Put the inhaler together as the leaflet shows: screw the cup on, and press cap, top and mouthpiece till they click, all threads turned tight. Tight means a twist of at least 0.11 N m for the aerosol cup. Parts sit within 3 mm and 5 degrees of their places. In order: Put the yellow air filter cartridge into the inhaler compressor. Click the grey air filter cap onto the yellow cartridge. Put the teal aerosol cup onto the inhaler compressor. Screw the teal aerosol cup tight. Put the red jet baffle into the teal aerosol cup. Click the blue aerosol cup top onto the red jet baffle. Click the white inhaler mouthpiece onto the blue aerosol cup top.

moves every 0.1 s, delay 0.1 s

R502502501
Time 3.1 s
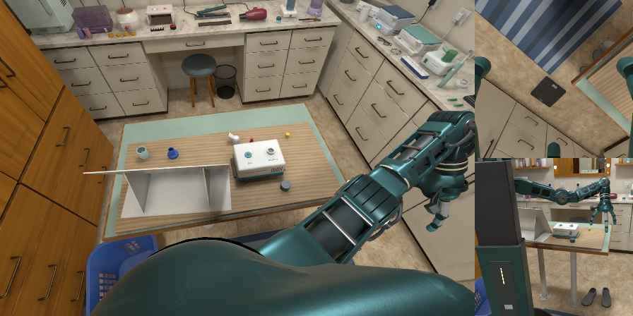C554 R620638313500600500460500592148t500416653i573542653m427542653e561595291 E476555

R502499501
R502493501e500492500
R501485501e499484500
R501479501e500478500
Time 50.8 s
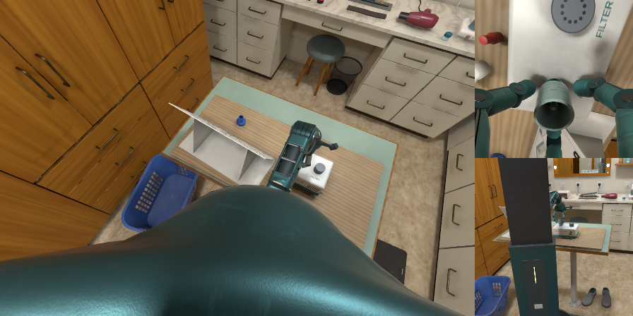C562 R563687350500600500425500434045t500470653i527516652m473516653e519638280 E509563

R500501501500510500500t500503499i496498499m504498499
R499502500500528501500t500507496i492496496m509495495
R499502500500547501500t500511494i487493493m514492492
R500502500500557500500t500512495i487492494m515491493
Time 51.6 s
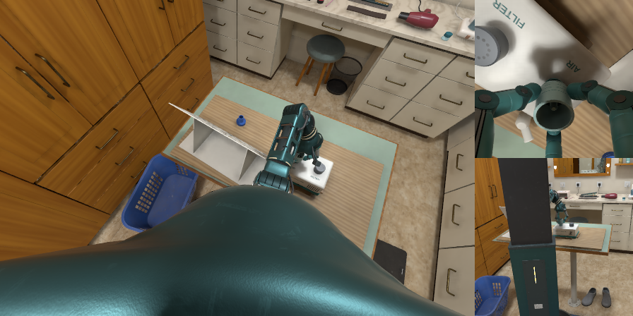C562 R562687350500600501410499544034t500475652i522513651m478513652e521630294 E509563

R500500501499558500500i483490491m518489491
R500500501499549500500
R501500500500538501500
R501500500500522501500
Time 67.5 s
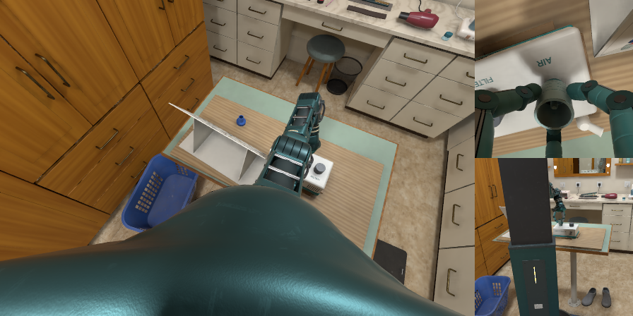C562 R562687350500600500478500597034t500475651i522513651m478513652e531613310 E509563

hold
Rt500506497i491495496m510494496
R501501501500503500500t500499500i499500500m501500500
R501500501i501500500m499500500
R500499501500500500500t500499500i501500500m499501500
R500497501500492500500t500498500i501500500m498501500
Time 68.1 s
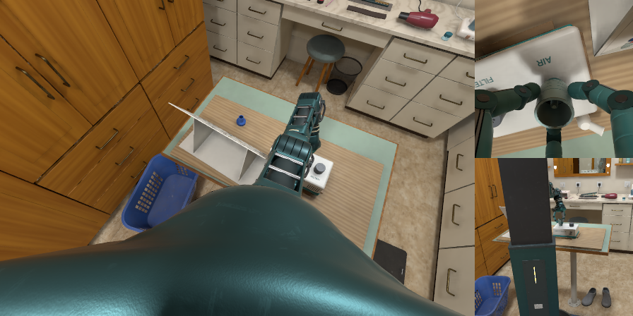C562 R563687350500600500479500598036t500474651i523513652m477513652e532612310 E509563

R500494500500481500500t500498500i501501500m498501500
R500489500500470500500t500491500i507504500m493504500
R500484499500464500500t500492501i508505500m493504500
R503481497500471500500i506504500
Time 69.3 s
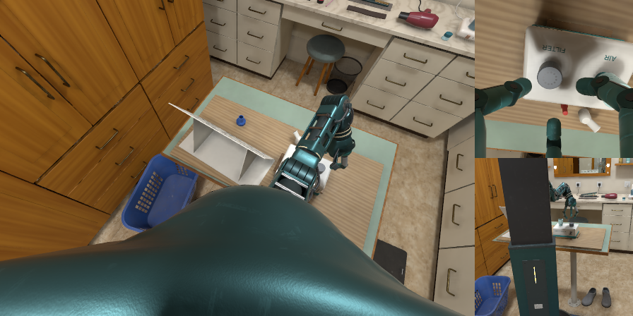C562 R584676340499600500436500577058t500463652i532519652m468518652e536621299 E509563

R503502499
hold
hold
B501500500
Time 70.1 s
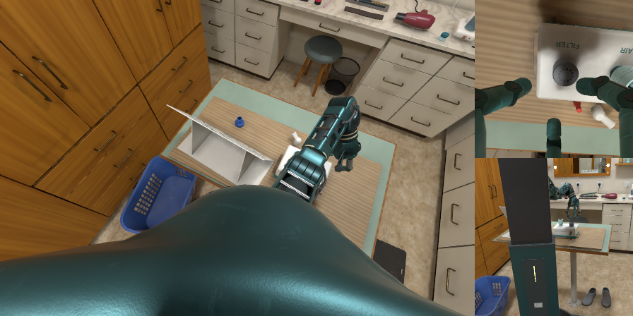C562 R588676340500600501440500580058t500463652i532519652m468518652e539619301 E509563

B555499477
R502503503 B559499475
B559499473
B555499474
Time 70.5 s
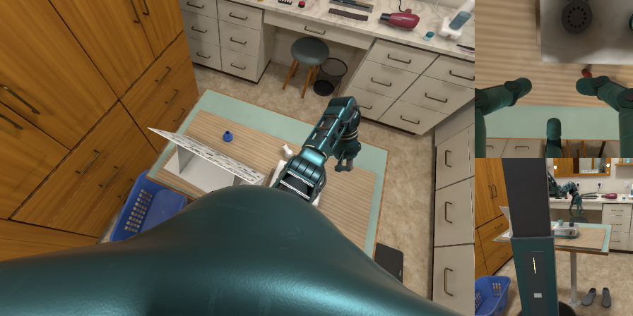C562 R588677339500600500440500580058t500463652i532519652m468518652e539619298 E509563

B547499478
B535499483
R499501499 B520500491
hold
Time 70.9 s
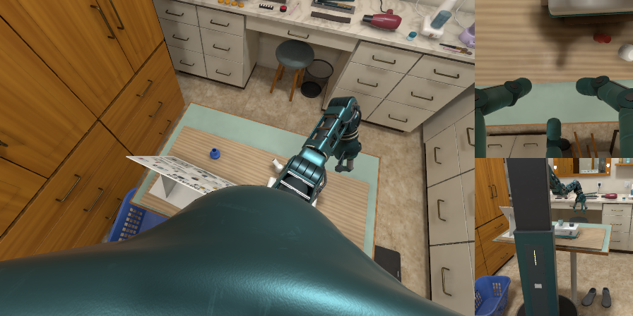C562 R587677338500600500440500580058t500463652i532519652m468518652e539619299 E509563

hold
hold
hold
hold
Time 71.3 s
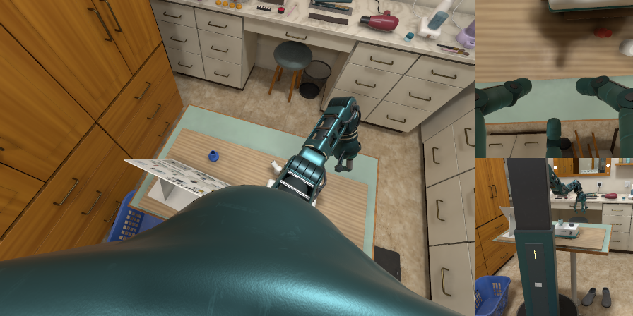C562 R588676339500600500440500580058t500463652i532519652m468518652e539619300 E509563

hold
hold
hold
hold
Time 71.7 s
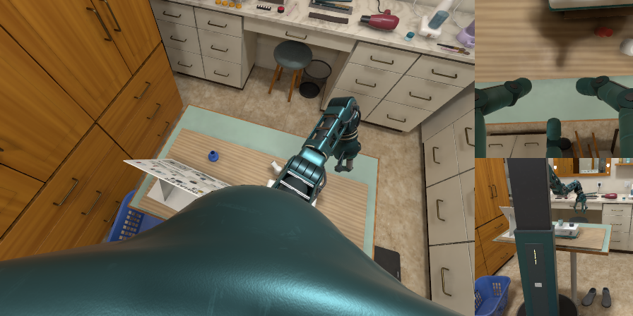C562 R587677338500600500440500580058t500463652i532519652m468518652e538619298 E509563

R490507498
R479515498
R467524495500499500500
R458529493500498500500
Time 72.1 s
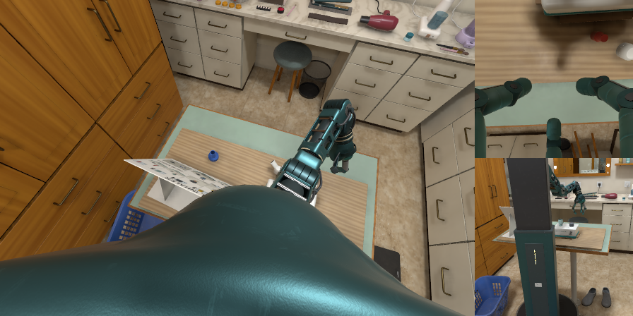C562 R583679338500600500440500580058t500463652i532519652m468518652e535622298 E509563

R454531491
R457529492
R469526494
R483522497
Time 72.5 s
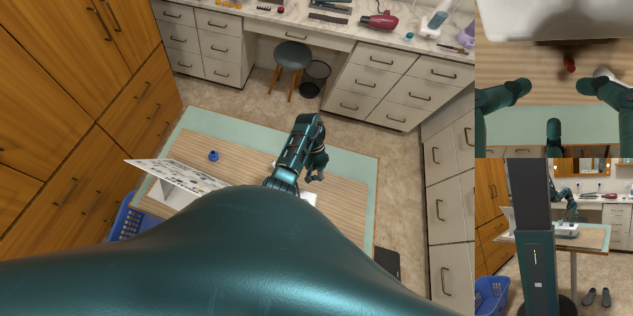C562 R565692335501600500438500579058t500463652i532519652m468518652e524632290 E509563

R493514499
hold
hold
hold
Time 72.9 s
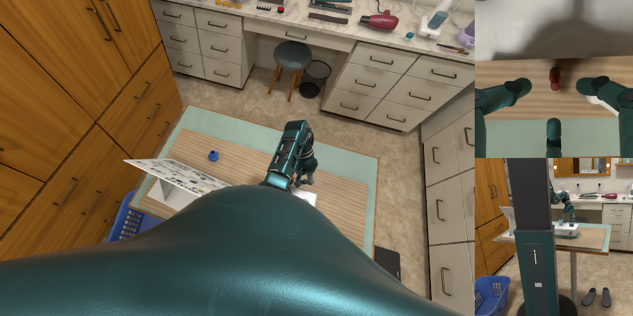C562 R560697334500600500438500579058t500463652i532519652m468518652e521634288 E509563

hold
R499506499500501500500t500502500i498499500m502499500
R498512498t500508500i493496500m507496500
R498516498500501500500t500511500i490494500m510494500
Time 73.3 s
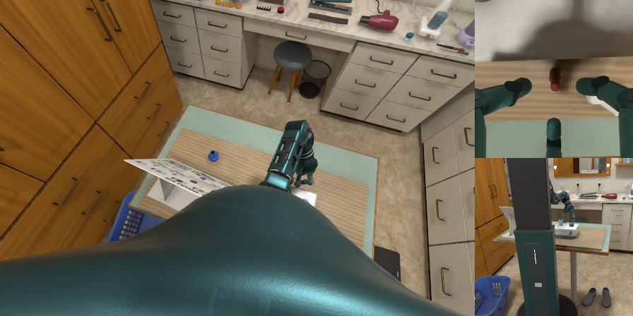C562 R560698334500600500439500579057t500463652i532519652m468518652e521634288 E509563

R499517498500501500500t500502500i499499500m501499500
R500514499500501500500t500504499i495497498m506497498
R500510500t500502500i499499500m502499500
R500506501t500504501i497498501m503498501
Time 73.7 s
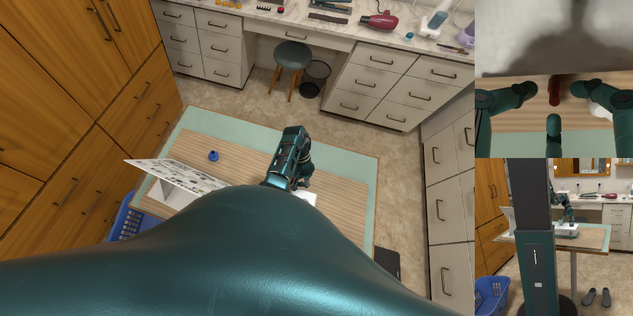C562 R559704333500600500440500580043t500470652i526515652m475515652e521634288 E509563

Rt500503501i498499501
Rt500501500m502499500
Rt500506498i493496498m507496497
Rt500503500i498499500m503498500
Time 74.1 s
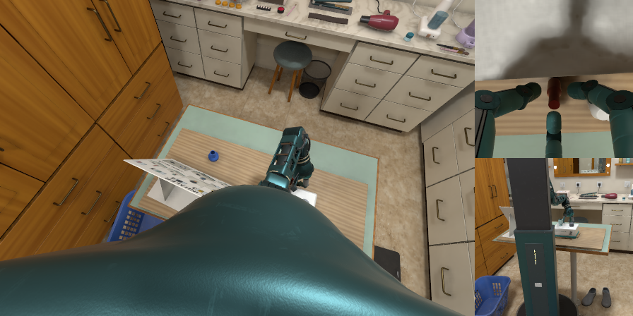C562 R559705333500600500440500580035t500475653i523513652m478513653e521634289 E509563

Rt500508500i494497500m506496500
R500502500500499500500t500510501i492495501m508495501
R500502500500498500500t500510500i490494500m509495500
R500501500500498500500t500502499i497498499m504498499
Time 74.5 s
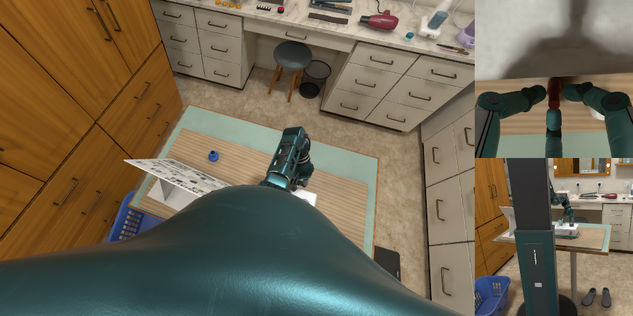C562 R559705333500600500440500580019t500483652i517510652m485509652e521634289 E509563

Rt500506497i493496496m508495496
Rt500509495i490494493m511494493
hold
R501502501t500507497i490494495
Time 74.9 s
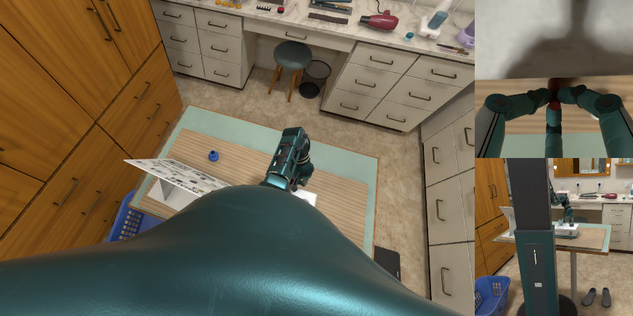C562 R559705333500600500438500579008t500488651i512507651m490506652e521634288 E509563

hold
hold
R500491500500493500500
R501478498500485500500
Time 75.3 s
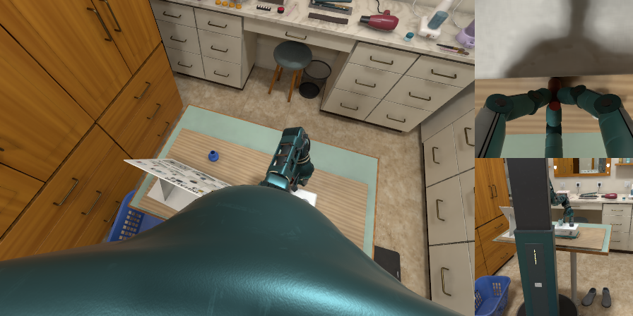C562 R559705333500600500438500579008t500488651i512507652m490506651e521634289 E509563

R503465493500476500500
R504455487500468500500
R499451479500463500500
R492451474500461500500
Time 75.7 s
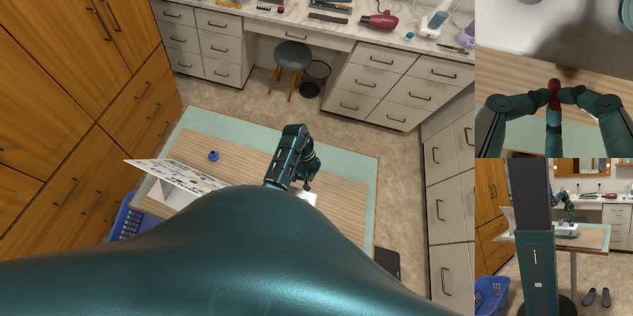C562 R560691330500600501416500554008t500488652i512507652m490506651e517639280 E509563

R480454471499462500500
R469460470499464500500
R464472472499470500500
R465483476500477500500
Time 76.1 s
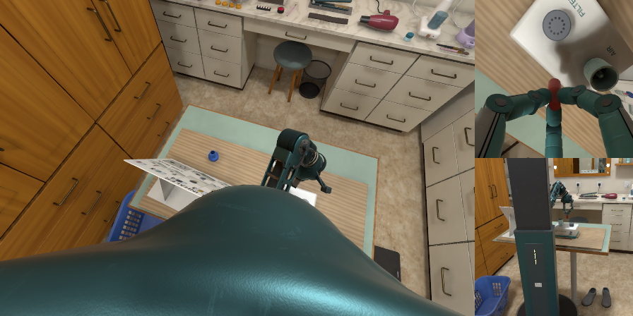C562 R552670319500600500400500501008t500488652i512507652m490506651e510644265 E509563

R473496484500484501500
R484506491499490501500
R493507496499495501500
R498504499
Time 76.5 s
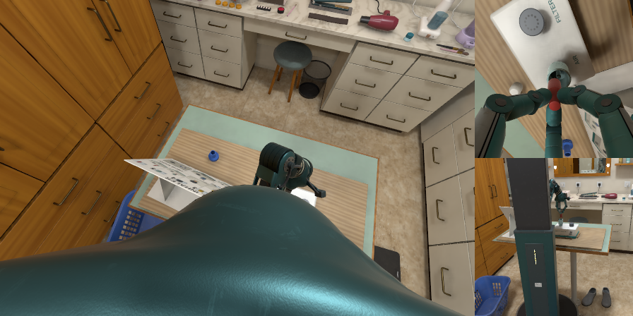C562 R541666312500600500403500477008t500488652i512507652m490506651e505646255 E509563

hold
hold
R499506499
R499510498
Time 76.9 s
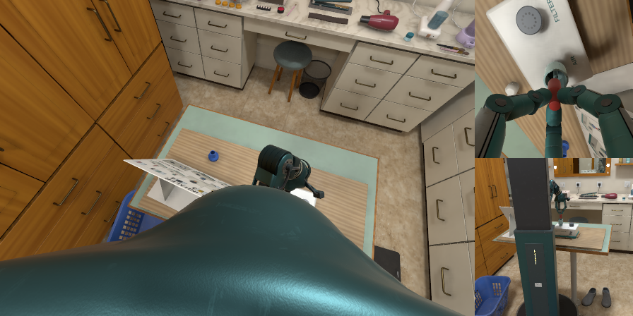C562 R540668311500600500403500474008t500488652i512507652m490506651e504646253 E509563

R499511499
R500510500
R500510500i490495495m509496496
R500509500
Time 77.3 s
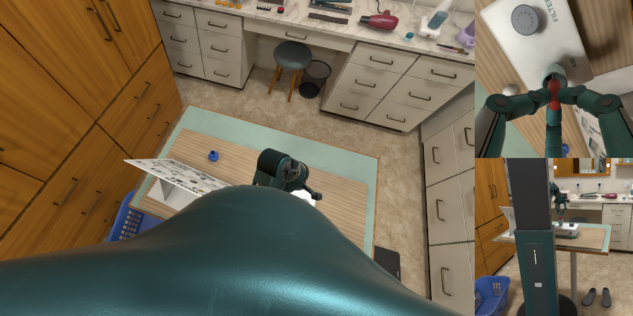C562 R539671310500600500403500474008t500488652i512507652m490506651e503646251 E509563

R500509500i490495495m510496495
R500509500
R500510500
R500510500
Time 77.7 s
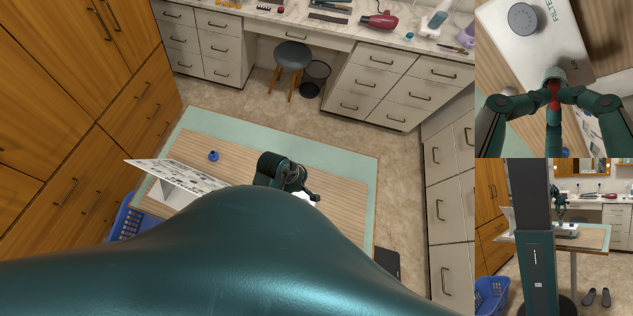C562 R539675310500600500403500474008t500488652i512507652m490506652e503646249 E509563

R500510500
R500509500
hold
hold
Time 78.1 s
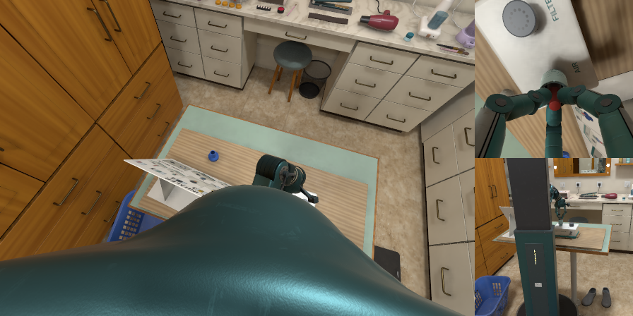C562 R539679310500600500403500474008t500488652i512507652m490506652e502646248 E509563

hold
Rt500504499i495498498m505498498
R500502500500501500500t500501500i499500500m501500500
Rt500499500i501500500m499500500
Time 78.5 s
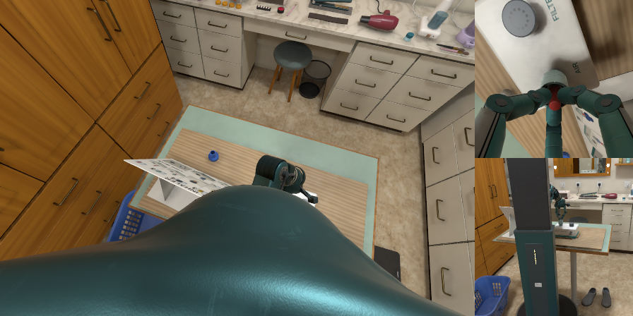C562 R539679310500600500403500474009t500488652i512507652m489506652e502646248 E509563

R500501500500502500500t500498499i501501499m499501499
R501499500t500498499i502501499m498501499
R500496501t500497500i502501500m498501500
R496491502500498500500t500491501i507504501m492505501
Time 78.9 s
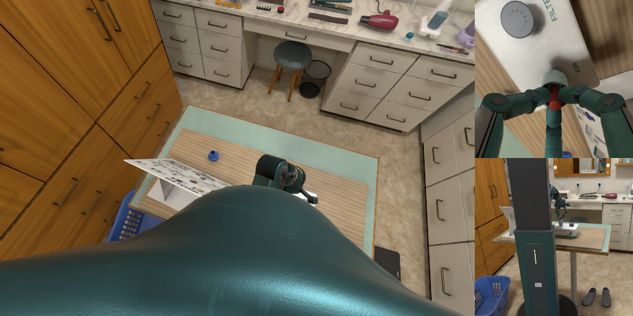C562 R539678310500600500403500477013t500486651i514508651m488507651e502646248 E509563

R490487503500495500500t500486501i512507501m487507501
R477483508500491500500t500483500i515509500m484509500
R464482513500487500500t500488500i511506500
R454483516500485499500
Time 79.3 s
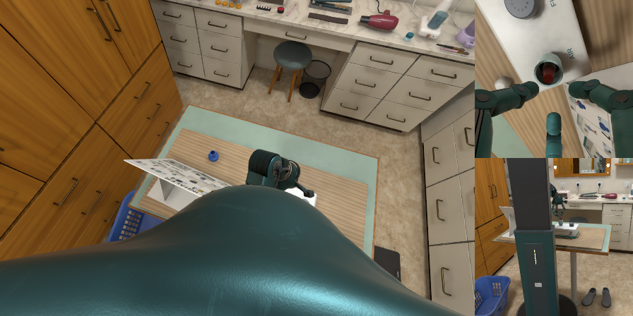C562 R532672313500600500406500467044t500469652i526515652m474515652e503646250 E509563

R448485518500485499500
R445486520501485499500
R444487521501486499500
R445490521501488499500
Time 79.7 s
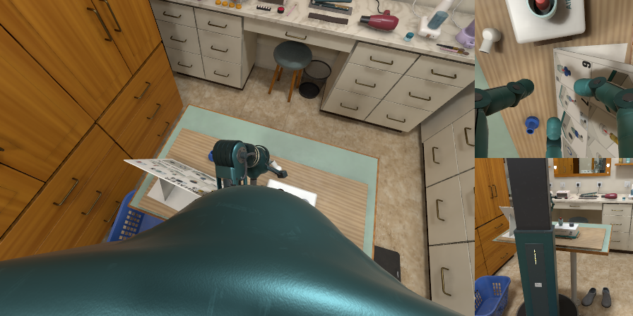C562 R510665321503600501415503447053t500465652i530517652m470517652e502646255 E509563

R446492523502491499500
R448497527503496498500
R450502532503501497500
R456509537502506498500
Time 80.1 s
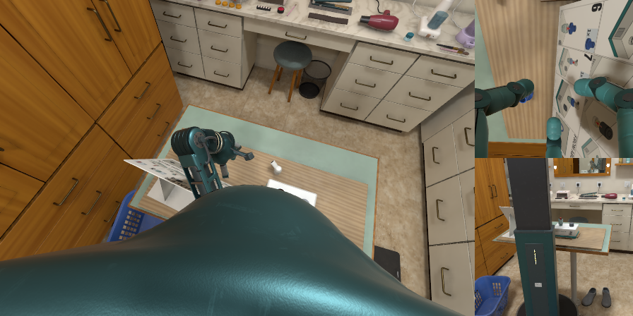C562 R490662330506600504421507438053t500465652i530517652m470517652e494644267 E509563

R464516541501510499500
R476524545500512501500
R487532546499511504500
R497541542498506506500
